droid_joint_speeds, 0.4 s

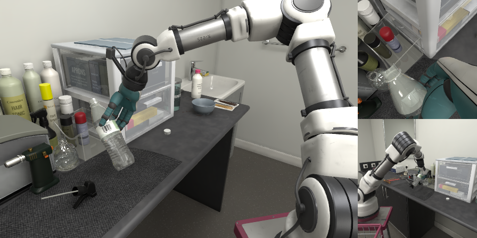R joints -71 -45 -97 110 123 -48 -63, 682 -510 176, 61 37 -70, -19 -79 -59, 48, tips 14 16 124, 20 79 125, 4 80 125, -12 77 122. Camera 618 111 479, -21 -88 -43, -98 22 4

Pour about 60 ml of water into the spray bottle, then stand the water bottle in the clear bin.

[-0.38, -0.22, -0.01, -0.30, 0.23, -0.30, -0.22, 0.65, 0.000, 0.000, 0.000, 0.000, 0.000, 0.000, 0.000, 0.000, 0.000, 0.000, 0.000, 0.000]
